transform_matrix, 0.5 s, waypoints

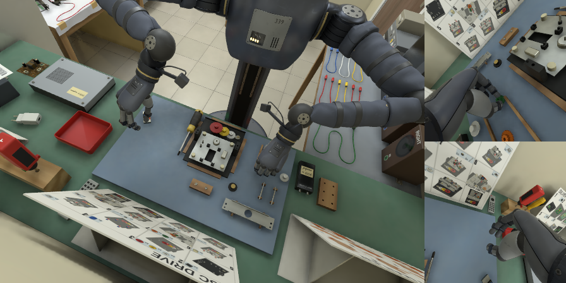R 520 -284 164, 0 0 -100, 87 -50 -1, 20, tips 15 30 124, 24 64 125, 6 65 125, -10 40 66, -21 39 60. L 484 101 30, 2 0 -100, -93 38 -2, 1, tips 14 -33 124, 16 -54 125, 6 -44 72, -10 -40 63, -21 -39 57. Camera 869 -32 708, -54 -6 -84, -26 96 10
right matrix: 0.498 0.867 -0.005 0.520 0.867 -0.498 0.004 -0.284 0.002 -0.006 -1.000 0.164; gripper: 0.020; thumb: 0.015 0.030 0.124; index: 0.024 0.064 0.125; middle: 0.006 0.065 0.125; ring: -0.010 0.040 0.066; little: -0.021 0.039 0.060
left matrix: -0.376 -0.926 0.018 0.484 -0.927 0.376 -0.003 0.101 -0.004 -0.017 -1.000 0.030; gripper: 0.001; thumb: 0.014 -0.033 0.124; index: 0.016 -0.054 0.125; middle: 0.006 -0.044 0.072; ring: -0.010 -0.040 0.063; little: -0.021 -0.039 0.057

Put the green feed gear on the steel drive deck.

right thumb: 0.015 0.029 0.124; middle: 0.006 0.064 0.126; ring: -0.010 0.041 0.066; little: -0.021 0.039 0.059
left matrix: -0.416 -0.909 0.018 0.483 -0.910 0.416 -0.003 0.099 -0.005 -0.018 -1.000 0.066; gripper: 0.000; thumb: 0.016 -0.042 0.121; index: 0.017 -0.044 0.122; middle: 0.006 -0.044 0.066; ring: -0.010 -0.040 0.059; little: -0.021 -0.040 0.053
